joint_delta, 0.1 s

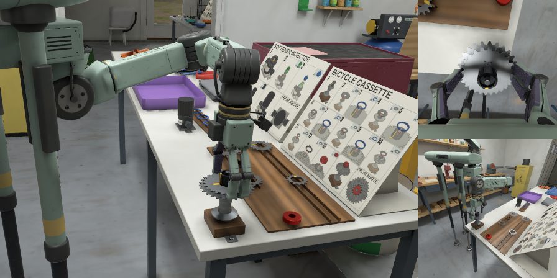R joints 11 103 79 115 -108 -94 77, 367 -401 911, -3 1 -100, -42 -91 0, 99. Torso joints 618. Base. Camera -237 -908 1322, 68 63 -37, 70 -72 5

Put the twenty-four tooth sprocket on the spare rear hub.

R499504505501498506502515 B500500500
